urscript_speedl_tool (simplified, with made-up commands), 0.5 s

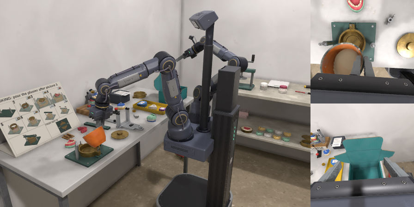R 187 343 1835, -70 57 42, 52 0 86, 110. L -277 552 1105, -18 98 3, 57 8 81, 8. Base. Camera 677, 0 35 94, 100 1 0

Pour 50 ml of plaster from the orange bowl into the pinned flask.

right: speedl(in_tool([0.000, 0.000, 0.000, 0.00, 0.00, 0.00]), a=5)
right: rq_move(0)
left: speedl(in_tool([0.000, 0.000, 0.001, 0.00, -0.02, 0.02]), a=5)
left: rq_move(255)
set_base([0.000, 0.000, 0.000])
